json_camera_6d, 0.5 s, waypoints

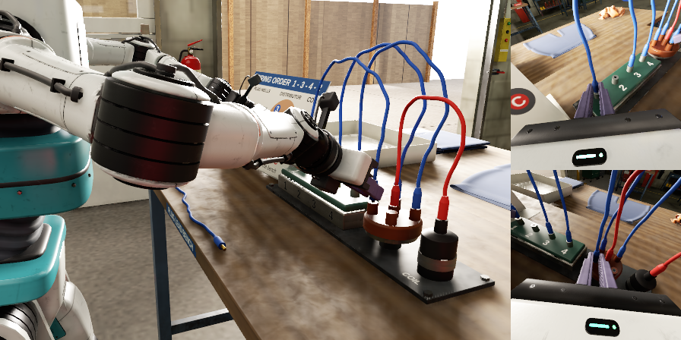R 211 38 816, 62 34 71, 68 20 -70, 13. L 118 -46 1114, 82 56 -2, -21 28 -94, 13. Base. Camera 380, 0 -96 -28
{"right": {"position": [0.211, 0.038, 0.816], "rotation": [0.384, -0.917, 0.107, 0.684, 0.205, -0.701], "gripper": 0.013}, "left": {"position": [0.118, -0.046, 1.114], "rotation": [0.523, -0.776, -0.352, -0.214, 0.281, -0.936], "gripper": 0.013}, "base": [0.000, 0.000, 0.000]}

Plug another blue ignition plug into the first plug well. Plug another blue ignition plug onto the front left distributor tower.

{"right": {"position": [0.212, 0.054, 0.821], "rotation": [0.416, -0.899, 0.139, 0.685, 0.209, -0.698], "gripper": 0.000}, "left": {"position": [0.118, -0.030, 1.120], "rotation": [0.567, -0.747, -0.348, -0.209, 0.279, -0.937], "gripper": 0.000}, "base": [0.000, 0.000, 0.000]}
